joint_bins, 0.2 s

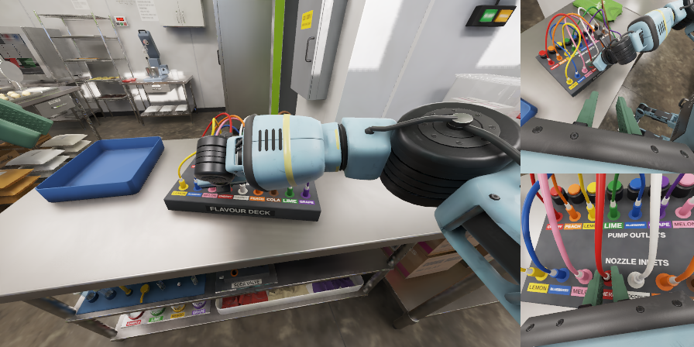R joints 134 -3 -106 80 68 -67 82, 606 100 948, 62 9 -78, 16 -99 1, 14. L joints 140 76 -65 113 126 -84 -11, 413 280 1197, 34 -62 -71, -88 -47 -1, 32. Torso joints 366. Base. Head 0 37. Camera 212 -1 1281, 80 0 -60, 0 -100 0

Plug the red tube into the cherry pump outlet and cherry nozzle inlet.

125 128 126 128 125 129 130 1 128 128 128 128 128 128 128 74 128 128 128 128 128 128
